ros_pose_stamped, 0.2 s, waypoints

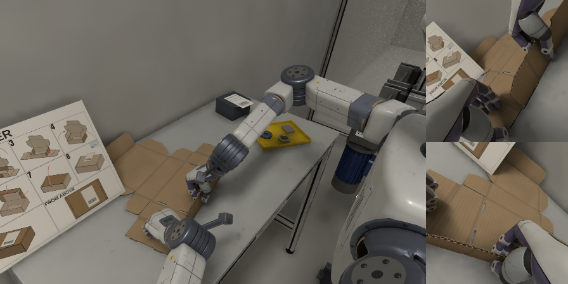R 501 -38 23, -15 2 -99, 99 -8 -15, 0, tips 12 36 123, 21 46 122, 4 51 123, -13 54 121, -29 56 110. L 496 119 21, 20 -10 -97, -89 39 -22, 33, tips 16 -21 125, 21 -69 125, 4 -69 125, -13 -70 122, -27 -72 109. Base. Camera 171 491 675, 41 -71 -57, -84 -54 7
right_pose: {position: {x: 0.5013, y: -0.0382, z: 0.0227}, orientation: {x: -0.731, y: -0.677, z: 0.050, w: 0.060}}
right_gripper: {position: 0.0000}
right_thumb: {thumb_x: 0.0119, thumb_y: 0.0363, thumb_z: 0.1231}
right_index: {index_x: 0.0207, index_y: 0.0463, index_z: 0.1222}
right_middle: {middle_x: 0.0045, middle_y: 0.0510, middle_z: 0.1225}
right_ring: {ring_x: -0.0132, ring_y: 0.0542, ring_z: 0.1211}
right_little: {little_x: -0.0285, little_y: 0.0559, little_z: 0.1105}
left_pose: {position: {x: 0.4958, y: 0.1192, z: 0.0214}, orientation: {x: -0.543, y: 0.832, z: -0.099, w: 0.055}}
left_gripper: {position: 0.0334}
left_thumb: {thumb_x: 0.0164, thumb_y: -0.0210, thumb_z: 0.1252}
left_index: {index_x: 0.0210, index_y: -0.0695, index_z: 0.1253}
left_middle: {middle_x: 0.0042, middle_y: -0.0694, middle_z: 0.1254}
left_ring: {ring_x: -0.0126, ring_y: -0.0695, ring_z: 0.1219}
left_little: {little_x: -0.0270, little_y: -0.0724, little_z: 0.1092}
base: {forward: 0.0000, left: 0.0000, turn_left: 0.000}

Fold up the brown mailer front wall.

right_pose: {position: {x: 0.5085, y: -0.0411, z: 0.0209}, orientation: {x: -0.735, y: -0.674, z: 0.052, w: 0.061}}
right_thumb: {thumb_x: 0.0214, thumb_y: 0.0742, thumb_z: 0.1018}
right_index: {index_x: 0.0198, index_y: 0.0344, index_z: 0.1163}
right_middle: {middle_x: 0.0042, middle_y: 0.0455, middle_z: 0.1195}
right_ring: {ring_x: -0.0118, ring_y: 0.0481, ring_z: 0.1192}
right_little: {little_x: -0.0289, little_y: 0.0532, little_z: 0.1090}
left_pose: {position: {x: 0.5073, y: 0.1215, z: 0.0158}, orientation: {x: -0.542, y: 0.831, z: -0.104, w: 0.065}}
left_gripper: {position: 0.0184}
left_thumb: {thumb_x: 0.0100, thumb_y: -0.0460, thumb_z: 0.1188}
left_index: {index_x: 0.0210, index_y: -0.0688, index_z: 0.1258}
left_little: {little_x: -0.0271, little_y: -0.0722, little_z: 0.1092}
